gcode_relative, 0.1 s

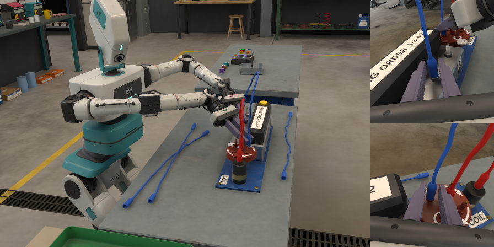R 665 70 130, 82 -27 -50, -31 -95 1, 25. L 574 247 129, 63 -69 -35, -74 -67 -1, 25. Base. Camera 1159 -1350 826, -44 81 -38, 88 47 -4

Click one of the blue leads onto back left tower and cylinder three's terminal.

T1 G91 G1 X0.0 Y0.0 Z0.0 A0.0 B0.0 C0.0 S32.4
T2 G91 G1 X0.0 Y-0.7 Z0.6 A0.1 B-0.1 C0.0 S32.5
